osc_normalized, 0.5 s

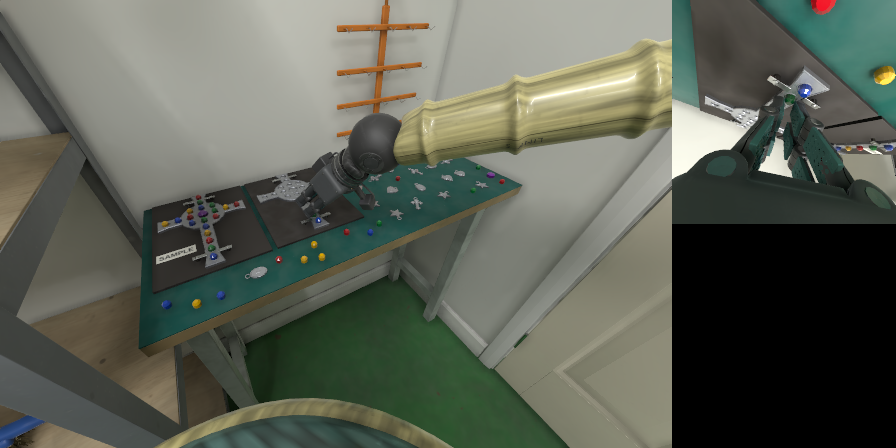R 490 329 44, 9 65 -75, -99 13 0, 11. Camera 122 43 369, 66 39 -64, 51 -86 0

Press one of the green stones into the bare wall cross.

[-0.004, 0.007, -0.049, -0.007, -0.003, 0.011, 1.00]
